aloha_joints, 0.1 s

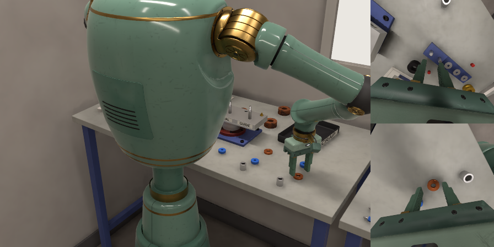R joints 42 61 -87 107 71 -71 16, 299 -314 31, 0 0 -100, -87 49 0, 48. L joints 64 58 -95 107 89 -80 105, 371 291 112, 0 0 -100, -46 89 0, 28. Torso joints 500. Base. Camera -816 -722 798, 70 55 -46, 61 -79 -3
[1.117, 1.010, -1.662, 1.871, 1.553, -1.395, 1.826, 0.26, 0.734, 1.065, -1.523, 1.871, 1.238, -1.239, 0.272, 0.44, 0.500, 0.000, 0.000, 0.000]

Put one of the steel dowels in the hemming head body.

[1.046, 1.031, -1.660, 1.796, 1.490, -1.291, 1.760, 0.25, 0.735, 1.066, -1.523, 1.871, 1.238, -1.239, 0.270, 0.44, 0.500, 0.000, 0.000, 0.000]
